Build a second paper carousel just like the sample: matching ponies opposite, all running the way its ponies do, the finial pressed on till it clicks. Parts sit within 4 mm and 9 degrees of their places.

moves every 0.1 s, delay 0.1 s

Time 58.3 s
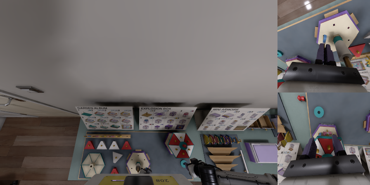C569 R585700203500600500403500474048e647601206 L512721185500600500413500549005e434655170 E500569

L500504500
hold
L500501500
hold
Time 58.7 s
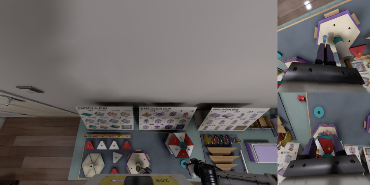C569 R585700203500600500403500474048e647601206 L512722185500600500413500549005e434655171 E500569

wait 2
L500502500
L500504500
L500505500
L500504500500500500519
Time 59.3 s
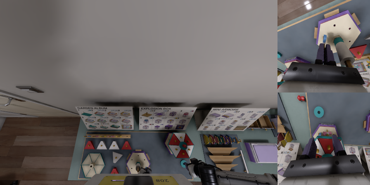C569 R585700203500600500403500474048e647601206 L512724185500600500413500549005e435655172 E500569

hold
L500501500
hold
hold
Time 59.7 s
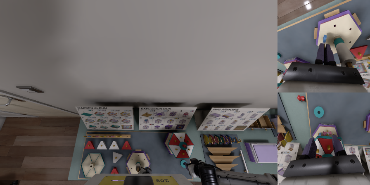C569 R585700203500600500403500474048e647601206 L512724185500600500413500549005e435655172 E500569

hold
hold
hold
L500499500
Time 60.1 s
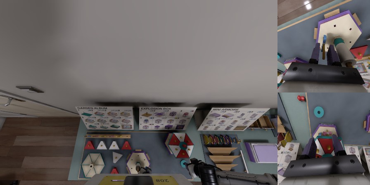C569 R585700203500600500403500474048e647601206 L512724185500600500413500549024e435655172 E500569

L500496500
L500492500
L500484501
L500474503
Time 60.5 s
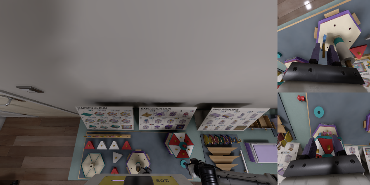C569 R585700203500600500403500474048e647601206 L512723185500600500413500549024e435655171 E500569

L501461510
L503453519e500501501
L504453532e506505509
L505459543500500500504e512508516
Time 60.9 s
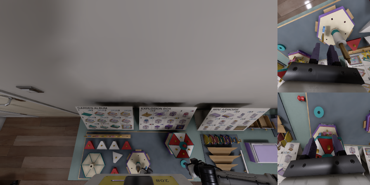C569 R585700203500600500403500474048e647601206 L513707190500600500413500549024e434654170 E500569

L504468552e515510524
L501477557e515511531
L496487560500504500500
L490495560500508500500
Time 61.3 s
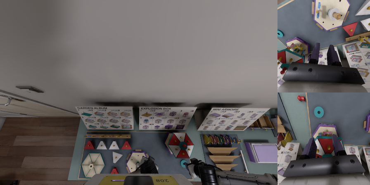C569 R588693203500600500403500474048e650594206 L517685211500600500413500549028e442651180 E500569

L480503557501511501500
L471510552501513500500
L459516540500515500500
L451520529500516500500
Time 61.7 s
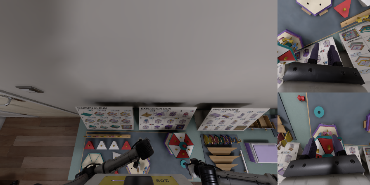C568 R588693203500600500403500474048e650594206 L509686235500600500422500562028e438654197 E500569

L446522518500517500500
L444523510500517500500
L443523502500516500500
L443524497500515500500
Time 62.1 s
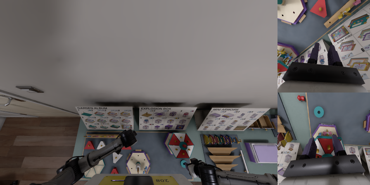C568 R588693203500600500403500474048e650594206 L487695244500600500440500580028e415650204 E500569

L445523493500512500500
L450522492500510500500
L463519493500507500500
L477514496500504500500
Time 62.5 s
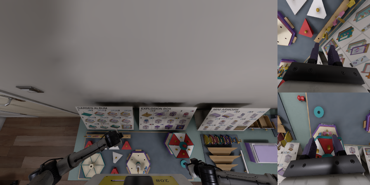C568 R588693203500600500403500474048e651594206 L463705242500600500456500590028e394640203 E500569

L490509498500502500500
L497505499
hold
hold
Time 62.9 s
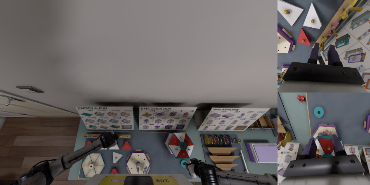C568 R588693203500600500403500474048e650594206 L457709241500600500460500592028e390637202 E500569

hold
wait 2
L506507503500511500500
L512515506500523500500
L513520507500528500500
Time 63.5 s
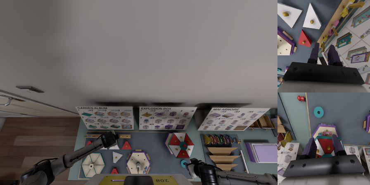C569 R588693203500600500403500474048e651594206 L458712241500600500470500596028e390637203 E500569

L509521504500527500500
L504517502500517500500
L501511501500506500500
L500507500
